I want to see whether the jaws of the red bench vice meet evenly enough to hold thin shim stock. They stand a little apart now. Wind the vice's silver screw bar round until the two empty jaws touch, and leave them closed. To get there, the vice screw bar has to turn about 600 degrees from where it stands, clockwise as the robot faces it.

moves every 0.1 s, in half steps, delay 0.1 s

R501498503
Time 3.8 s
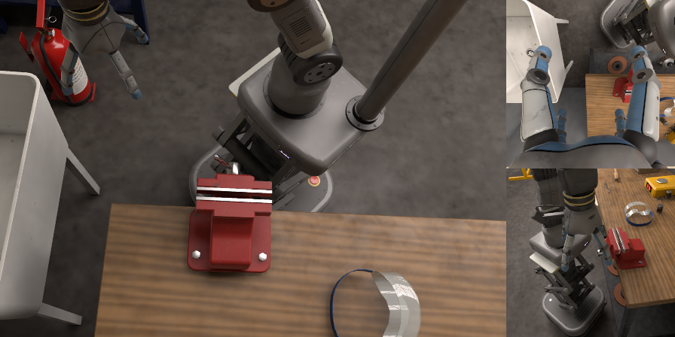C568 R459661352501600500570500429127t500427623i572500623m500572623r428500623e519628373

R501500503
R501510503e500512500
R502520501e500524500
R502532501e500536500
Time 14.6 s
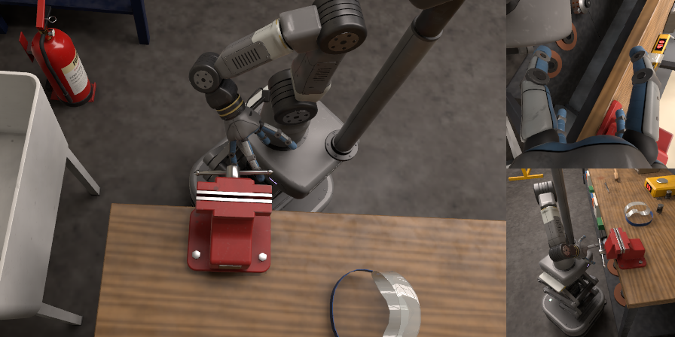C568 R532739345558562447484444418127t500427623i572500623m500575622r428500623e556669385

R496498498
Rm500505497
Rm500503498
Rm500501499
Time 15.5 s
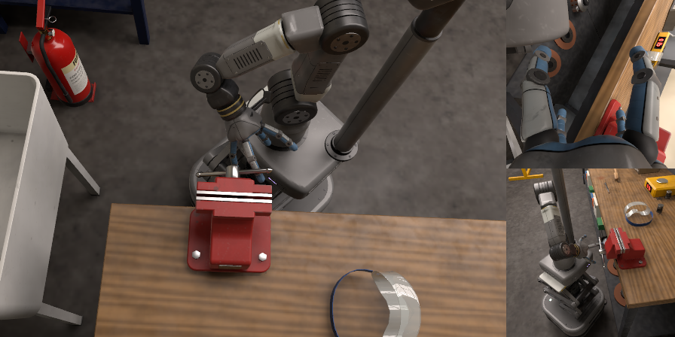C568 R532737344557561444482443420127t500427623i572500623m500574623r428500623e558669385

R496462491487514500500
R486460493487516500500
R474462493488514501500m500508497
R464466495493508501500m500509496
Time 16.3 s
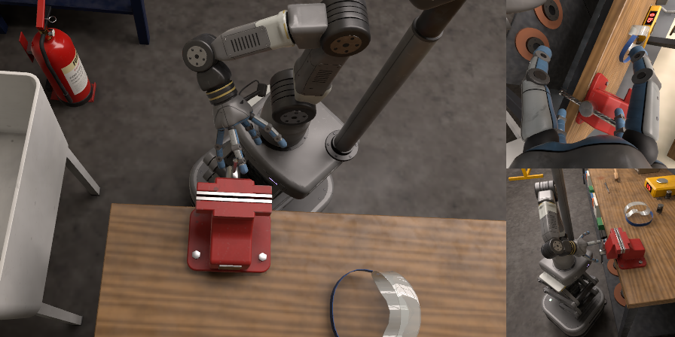C568 R522724342548554431473434430127t500427623i572500623m500572624r428500623e559669384

R444508504m500507496
R448518504m500505497
R454526505m500503498
R461532504m500501499
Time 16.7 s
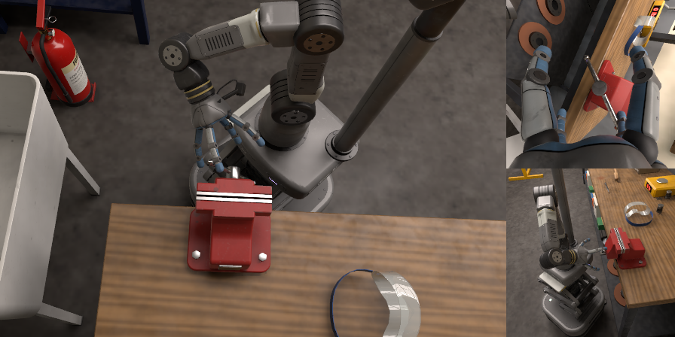C568 R511727342548554431473434430127t500427623i572500623m500578621r428500623e547668384

R470534502m500499500
R481530501m500497502
R488526501m500496502
R495520502m500495503
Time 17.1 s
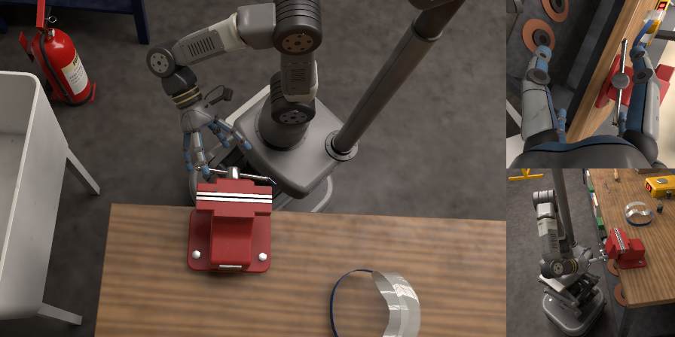C568 R505734343548554431473434430127t500427623i572500623m500579620r428500623e537669383

R496514503m500493504
R499506502m500492504
Rm500492504
Rm500491504
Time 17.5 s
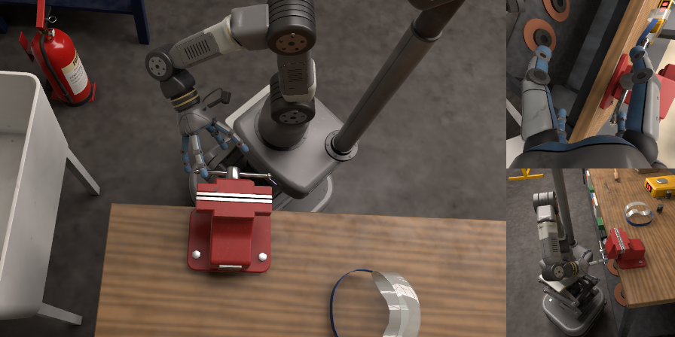C568 R504737343548554431473434430127t500427623i572500623m500577621r428500623e535670383

hold
Rm500492503
Rm500492503
Rm500492503
R501502503m500492503
R501508503501500498500m500491503
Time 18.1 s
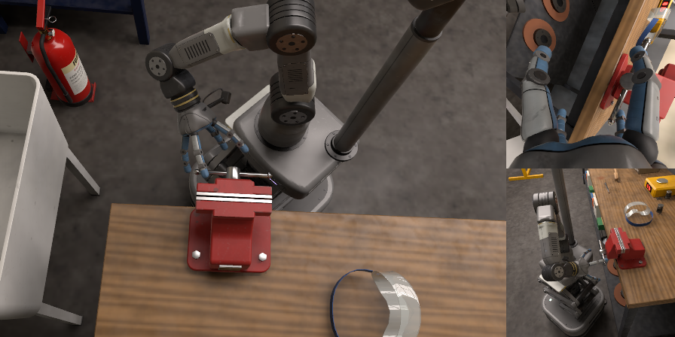C568 R504736343548554431472434430127t500427623i572500623m500574623r428500623e535670383

R501510503
R499510502m500489504
Rm500486505
Rm500484506
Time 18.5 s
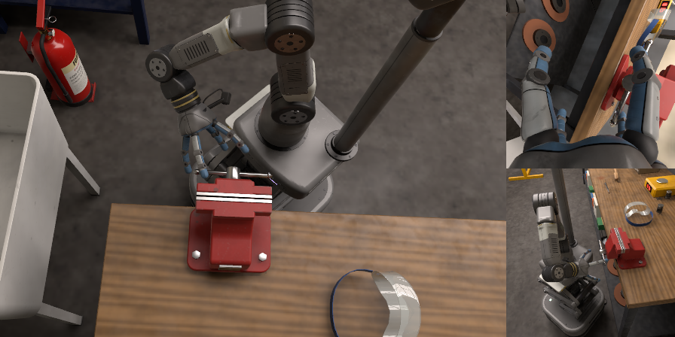C568 R505738343548553430472434430127t500427623i572500623m500579620r428500623e534670383

Rm500483506
Rm500482507
Rm500481507
R497494510m500479507
R492480523505502498500m500478507
R483470550m500478507
